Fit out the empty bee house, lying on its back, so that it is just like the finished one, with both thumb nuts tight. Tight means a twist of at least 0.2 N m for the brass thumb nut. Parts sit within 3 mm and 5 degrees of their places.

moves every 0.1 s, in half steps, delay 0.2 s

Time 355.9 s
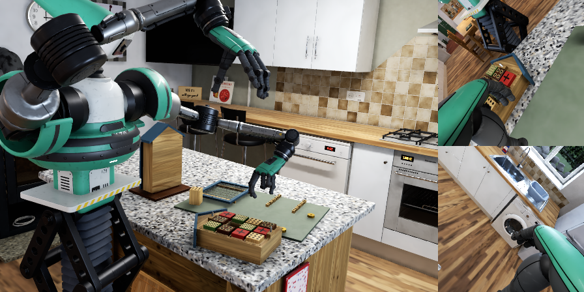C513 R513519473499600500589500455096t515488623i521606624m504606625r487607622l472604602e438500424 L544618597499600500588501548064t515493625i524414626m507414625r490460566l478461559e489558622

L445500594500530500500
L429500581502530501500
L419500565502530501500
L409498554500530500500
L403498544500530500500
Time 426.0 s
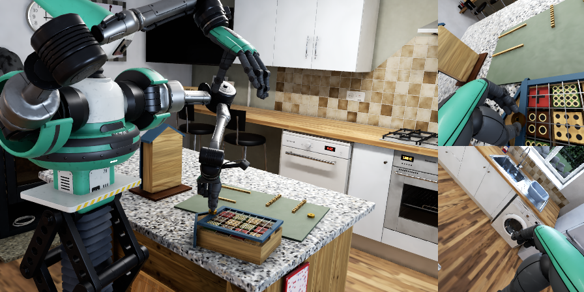C513 R513519473499600500589500455096t515488623i521606624m504606625r487607622l472604602e438500424 L501622564500600500504500400016t514468624i523439625m506436627r490460566l478461559e504538611

L502500501498464499500
L502500501497436501500
L500500500499414502500
L500500500500406500500e485498522
L500500500500406500500
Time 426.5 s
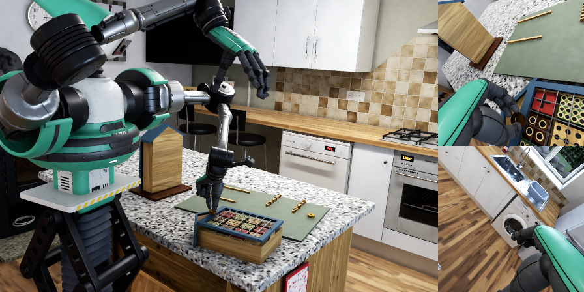C513 R513519473499600500589500455096t515488623i521606624m504606625r487607622l472604602e438500424 L501622564500600500547500412014t514468624i523439625m506439625r490460566l478461559e502539613

L500498500500404500500
L499498502497404501500
L499500502497406501500
L499500502500406500500
L500500500500406500500
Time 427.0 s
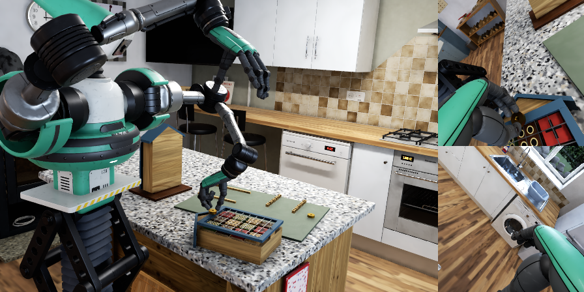C513 R513519473499600500589500455096t515488623i521606624m504606625r487607622l472604602e438500424 L501622564500600500598500480014t514468624i523439625m506439625r490460566l478461559e493539622

L499502502498420499500
L499510502498464499500
L500514500500518500500
L503512499500568500500m500499501
L503510499500600500500e568494447
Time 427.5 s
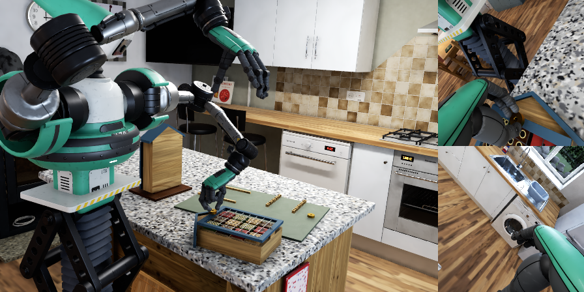C513 R513518473500600500589500455096t515488623i521606624m504606625r487607622l472604602e438500424 L501623564500600500597500525014t515468624i523439625m506440623r490460566l478461559e485540629

L503508499503614499500m500497503e569488440
L502508501503616499500t499499500m500495504
L502508501503616499500i501500500m501494504
L502508501501618498500m501493505
L502508501500618500500t498499500m501492505
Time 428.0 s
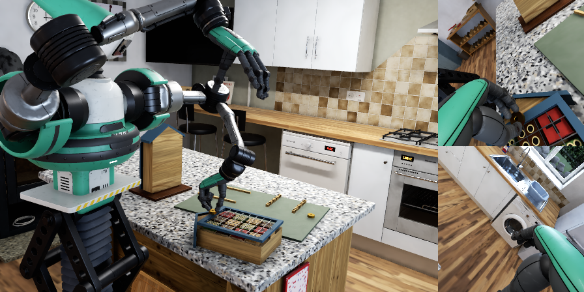C513 R513519473499600500589500455096t515488623i521606624m504606625r487607622l472604602e438500424 L501623563501600500576499435013t516468625i524438625m506442623r490460566l478461559e500539616

L503506504502608501500m501491505e519494474
L503498504503578499500m501489506
L504492502i499501501m501488506
L503494504503474499500m501488505
L501498503502424501500t501501500i500501500
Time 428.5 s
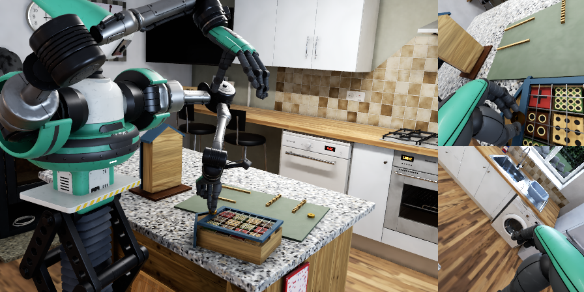C513 R513519473499600500589500455096t515488623i521606624m504606625r487607622l472604602e438500424 L501622563500600499511499401014t514467625i524438626m506439626r490460566l478461559e503537611

L499500502500402500500m500501499
L500500500500398500500m499506497
L502500501499398502500m499507497
L502498501497398501500m500504498
L499498502498398499500m500502499
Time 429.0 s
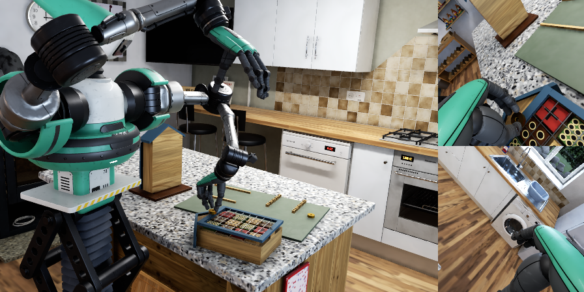C513 R513519473499600500589500455096t515488623i521606624m504606625r487607622l472604602e438500424 L501622564500600500581500441015t515468624i524439626m506437627r490460566l478461559e499539617

L499500502500398500500
L499500502500398500500
L500502500497414501500
L500510500497462501500
L500514500500516500500
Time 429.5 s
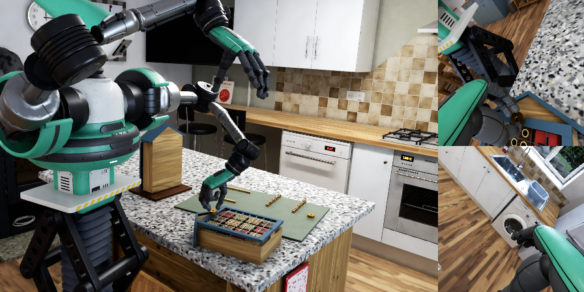C513 R513519473499600500589500455096t515488623i521606624m504606625r487607622l472604602e438500424 L501622564500600500596500528014t515468625i524439626m506439626r490460566l478461559e485540629

L500512500501568498500e553494464
L502510501501600498500
L504508502503614499500m501496503
L501508503503618499500t498500500i499500500m501494503
L501508503503618499500m501492504e550492449
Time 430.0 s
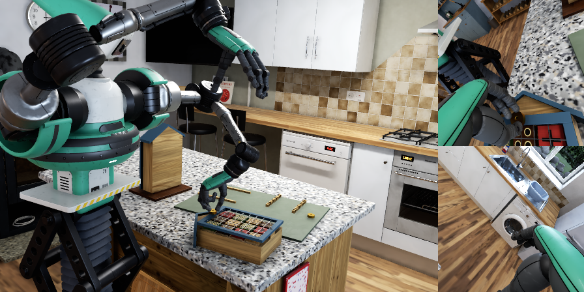C513 R513519473499600500589500455096t515488623i521606624m504606625r487607622l472604602e438500424 L501623563500600500596499472012t516468625i524438626m506444623r490460566l478461559e495539621

L501506503503618499500i499502499m501491504
L501506503503618499500t498499499m501489505
L501504503502608501500i500503499m501488506
L501496503502578501500i500503499m501486506
L501492503t499499500i500504499m501485506
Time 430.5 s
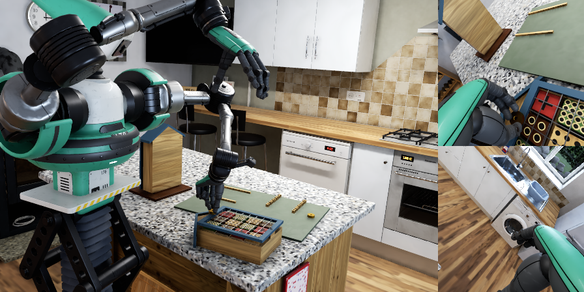C513 R513519473499600500589500455096t515488623i521606624m504606625r487607622l472604602e438500424 L501623563500600499526499404013t515468624i524437626m506444622r490460566l478461559e503538612

L501494503501474498500i500502500m501487505
L501498503501424498500t501500501i500499501m500496502e496498505
L500498500500402500500m499506498
L501498498499398502500i500499500m499508497
L500500500499398502500m500506497
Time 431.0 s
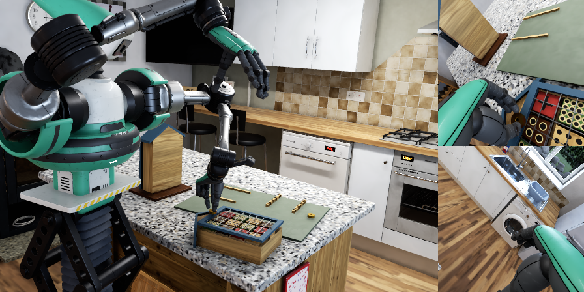C513 R513518473500600500589500455096t515488623i521606624m504606625r487607622l472604602e438500424 L501622564501600500554499416017t515468625i524439626m507432628r490460566l478461559e502538613

L501500503500398500500
L501500503500398500500m500502499
L499500502497398501500m500501500
L499500502498398499500
L499502502500414500500
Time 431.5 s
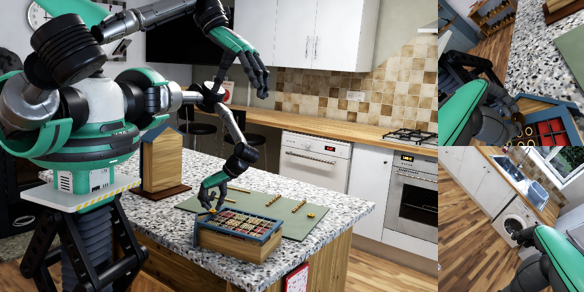C513 R513519473499600500589500455096t515488623i521606624m504606625r487607622l472604602e438500424 L501622564500600500600500495014t515468625i524439625m506439625r490460566l478461559e491540624

L500514500500462500500
L500522500498518499500
L503520499498568499500
L504518500501600498500e572492444
L504516502503614499500t497500499m500496503e571490437
